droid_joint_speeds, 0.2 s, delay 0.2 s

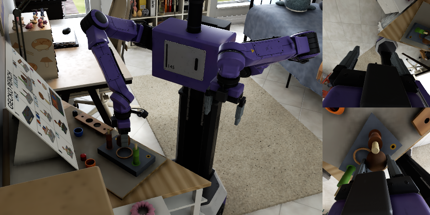R joints 121 19 42 105 -49 -60 128, 491 -93 83, -1 -1 -100, -74 -68 2, 57. L joints 158 52 39 100 -15 -116 69, 492 311 366, -3 0 -100, -1 -100 0, 94. Torso joints 756. Base. Camera 1390 581 1006, -72 -40 -56, -51 86 3

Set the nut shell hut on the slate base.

[-0.04, -0.07, -0.01, -0.11, 0.04, 0.00, -0.02, 0.46, 0.01, 0.00, 0.00, 0.01, 0.00, 0.00, 0.00, 0.00, 0.000, 0.000, 0.000, 0.00]
